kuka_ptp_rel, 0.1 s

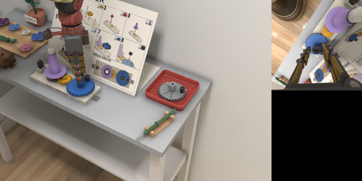R joints 16 24 33 85 0 37 44, 598 -164 87, 0 0 -100, 87 49 0, 41. Torso joints 254. Base. Camera -199 -692 873, 68 27 -68, 37 -93 0

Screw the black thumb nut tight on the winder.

PTP_REL {A1 0.03, A2 0.18, A3 -0.08, A4 -0.16, A5 0.16, A6 0.28, A7 -11.88}
